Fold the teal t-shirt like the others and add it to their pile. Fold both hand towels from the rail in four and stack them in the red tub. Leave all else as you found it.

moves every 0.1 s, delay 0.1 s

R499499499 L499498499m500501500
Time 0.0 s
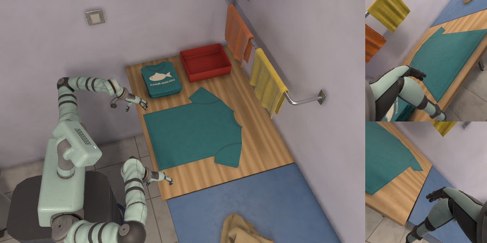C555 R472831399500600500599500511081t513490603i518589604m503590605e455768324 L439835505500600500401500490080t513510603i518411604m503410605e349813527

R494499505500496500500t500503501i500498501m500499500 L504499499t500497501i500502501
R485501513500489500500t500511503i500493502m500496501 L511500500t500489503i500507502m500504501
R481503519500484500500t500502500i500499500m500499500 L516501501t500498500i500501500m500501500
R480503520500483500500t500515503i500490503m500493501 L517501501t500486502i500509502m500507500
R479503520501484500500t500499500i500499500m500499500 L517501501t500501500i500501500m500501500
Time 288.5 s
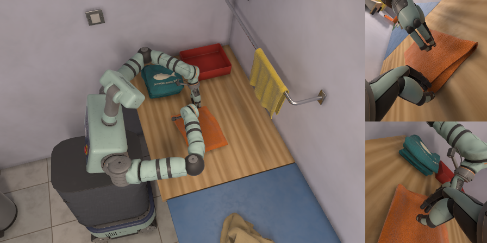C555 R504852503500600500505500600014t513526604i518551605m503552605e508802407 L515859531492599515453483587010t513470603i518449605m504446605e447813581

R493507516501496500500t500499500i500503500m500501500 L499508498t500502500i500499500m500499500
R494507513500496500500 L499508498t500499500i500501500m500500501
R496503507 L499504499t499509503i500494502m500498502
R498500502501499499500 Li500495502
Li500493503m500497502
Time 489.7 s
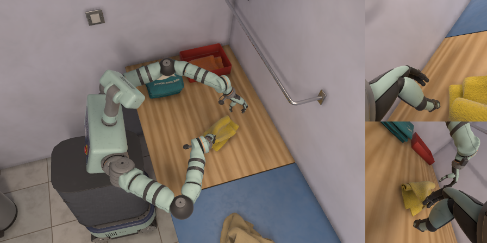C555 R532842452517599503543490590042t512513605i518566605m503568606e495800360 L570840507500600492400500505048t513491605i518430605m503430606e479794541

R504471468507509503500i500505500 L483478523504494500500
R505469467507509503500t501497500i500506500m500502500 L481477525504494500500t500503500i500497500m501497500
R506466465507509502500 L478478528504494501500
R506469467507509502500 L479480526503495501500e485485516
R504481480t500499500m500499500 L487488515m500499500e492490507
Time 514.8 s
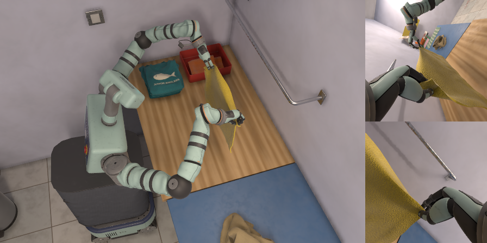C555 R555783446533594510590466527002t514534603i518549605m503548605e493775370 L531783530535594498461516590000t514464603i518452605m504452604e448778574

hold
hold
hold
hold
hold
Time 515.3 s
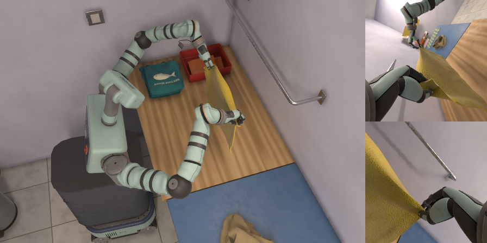C555 R555783446533594510590466527002t514534603i518549605m503548605e493775370 L531783530535594498461516590000t514464603i518452605m504452604e448778574

hold
hold
hold
hold
R501509500 L501507501
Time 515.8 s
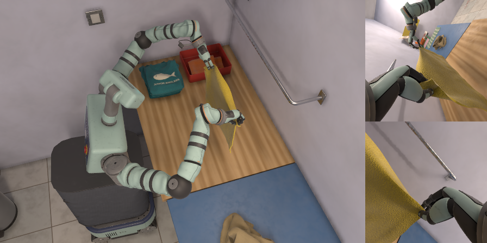C555 R555783446533594510590466527002t514534603i518549605m503548605e493775370 L531783530535594498461516590000t514464603i518452605m504452604e448778574

R503520501500500501500 L503515502500500501500
R503523501500500502500 L503517502
R502521500 L502516502501500501500
R501519499499500501500 L500514502501499502500
R499517499499500502500 L499513501
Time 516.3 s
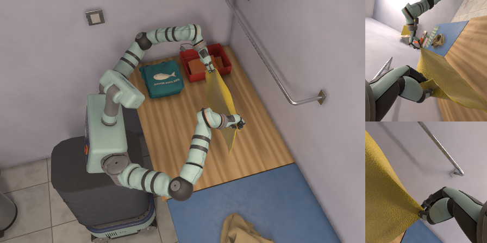C555 R557793447531595509591468527002t514534603i518549605m503548605e495779369 L533791531533594499460515591000t514464603i518452605m504452604e448782575

R499515500 L498512500501500501500
R499514500500500502500e502504500 L498512500501500501500e501502500
R498513499500500503500 L497510500500499502500
R495510497499500503500 L495508499500499502500
R492509497499500503500 L492507497500500502500t501489496
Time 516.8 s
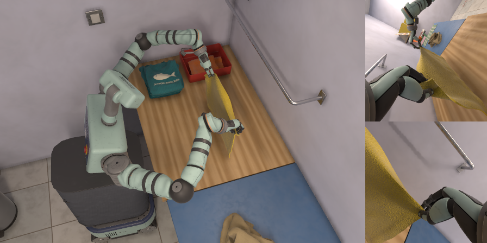C555 R557802447527596508592471527002t514534603i518549605m503548605e495781368 L532799531530595500459513590000t514464603i518452605m504451605e447783576

R490508496499500503500 L489506496500500502500
R488507495499500503500 L487506496501500502500
R486507495499500503500 L486506496501500502500
R486507496499500504500 L486506496500500502500
R487507496499500504500 L487507496500499502500
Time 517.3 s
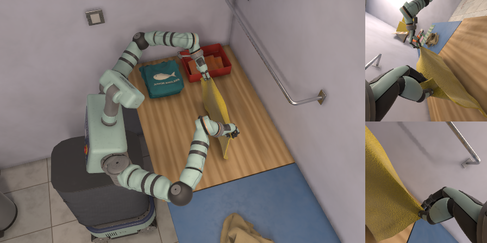C555 R551808445522597506593477528002t514534603i518549605m503548605e494782366 L527803530527596501458511590000t514464603i518452605m504451605e444784579

R488507496499500503500 L487507496500499502500
R488507496499500503500 L487507496500500503500
R487507496499500504500 L488507496499500503500
R487507495499500504500 L488507496499500503500
R488507495499500503500 L487507496500500503500
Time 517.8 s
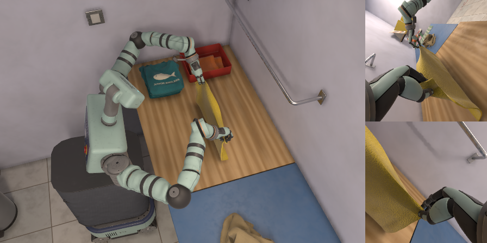C555 R544813443515599505595484528002t514534603i518548605m503548605e493782363 L520808528522597501457509590000t514464603i518452605m504451605e440785581

R487508496499500503500 L486507496
R487508496499500503500 L487507496500500502500
R487508496499500504500 L487508496500500503500
R487508495499500504500 L487509496500499503500
R487509495499500503500 L487509496500500503500
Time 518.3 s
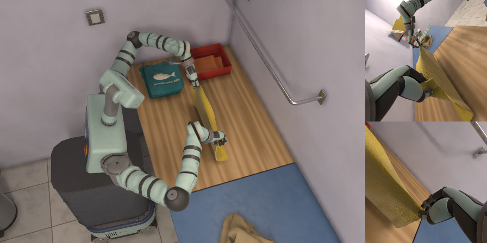C555 R538818441509600503595490528002t514534603i518548605m503548605e491782361 L513813525518598501457507590000t514464603i518452605m504451605e436786583

R487510496499500503500 L486509496500500503500
R487509495499500504500 L486509496499500503500
R486509495498500504500 L486510496499500503500
R486510496499500503500t500513495 L486510496500500504500
R488510496499500503500 L487509496500500504500
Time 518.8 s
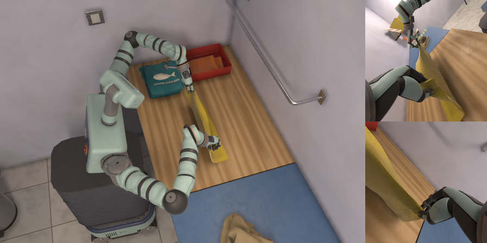C555 R530824439503600501596497528002t514534603i518548605m503548605e490783359 L506820523512599500456505590000t514464603i518452605m504451605e432787585

R488509496499500503500 L488509496500499503500
R489509496499500503500m500496498 L489509497500500503500e497500501
R489509496499500503500 L489509497500500503500e499500500
R490509496499500503500 L490509497500500502500e497500501
R490509497499500503500 L490508497500500502500e498501501
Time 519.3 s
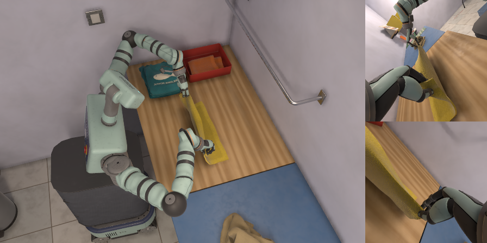C555 R524830437497600499596503528002t514534604i518548605m503548604e489784357 L500826522506600500456502590000t514464603i518452605m504451605e430787586

R490508497499500503500 L490508497500500503500
R491508497499500503500 L491508497500500503500
R492508497499500503500 L492508497500500502500
R492507497500500503500 L492507498500500502500
R495504498 L494504499
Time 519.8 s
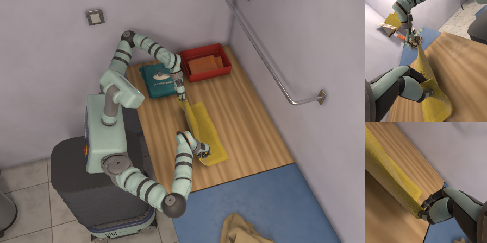C555 R519836436492600497596509528002t514534604i518548605m503548604e489785356 L495831520501600500456501590000t514464603i518452605m504451605e428788586

hold
hold
hold
hold
R502499501 L503499501
R505500502 L507499503501500499500
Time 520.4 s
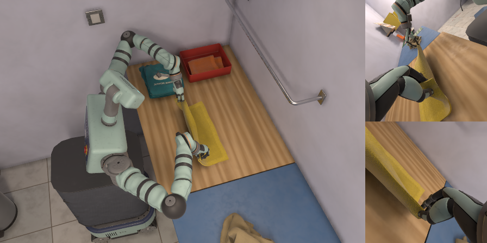C555 R519837436490599498595510528002t514534604i518548605m503547604e488786356 L494833520500600500456500590000t514464603i518452605m504451605e428788586

R507500503500500499500 L508500504
R507500503 L508501504501499499500
R507501503500500499500 L509502504
R508502504 L509502505500500498500
R509502504500500499500 L509502505
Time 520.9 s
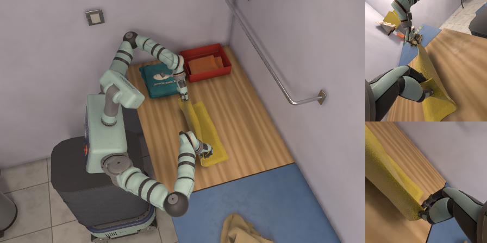C555 R523838438491600497596509528002t514534604i518548605m503547604e491787358 L499834522502600501455500589000t514464603i518452605m504451605e431789586

R509502504 L510503505501500499500
R510504504501500498500e505502507 L511504504501500498500
R511505504 L512506505
R512505504 L512507505501500499500
R511506505500500498500 L512508505501500499500
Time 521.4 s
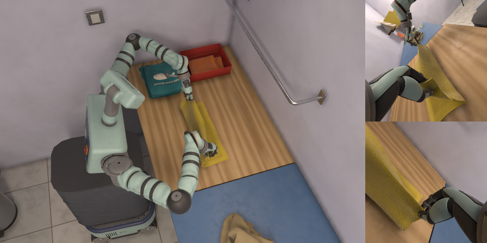C555 R529841440493600498596507528002t514534604i518548605m503547604e493788361 L506837525504600502456500590000t514464603i518452605m504451605e434792585

R511507504 L512509505501499498500
R511507504501500498500 L511509505501499498500
R510507504 L510509505
R510507503 L510509504501500499500
R509507503501500498500 L510510503
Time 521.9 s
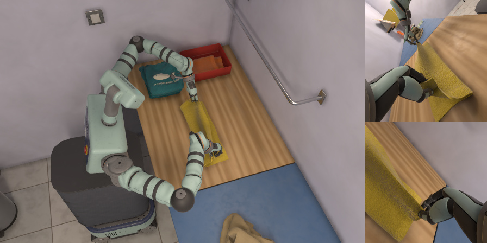C555 R536846443495600498596505528002t514534604i518548605m503547604e496792364 L513843528506600503455500589000t514464603i518452605m504451605e438795584

R509508502 L509510504500500499500e509506497
R508508502 L509510503e508504497
R507507502500500498500 L508509503501500499500
R506507502 L506509503
R505507501501500499500 L505508502
